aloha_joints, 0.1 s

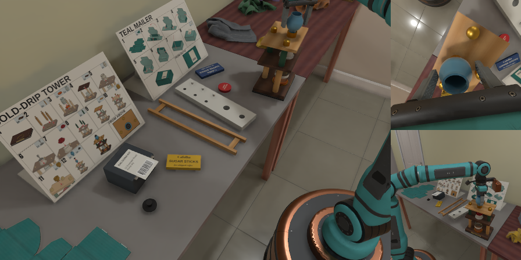R joints 34 0 90 0 90 6, 558 -336 292, 0 0 -100, 64 77 0, 76. Camera 210 736 821, 42 -55 -72, -80 -60 0
[0.594, 0.007, 1.565, 0.000, 1.571, 0.101, 0.69]

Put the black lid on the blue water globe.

[0.594, 0.013, 1.506, 0.000, 1.624, 0.101, 0.69]
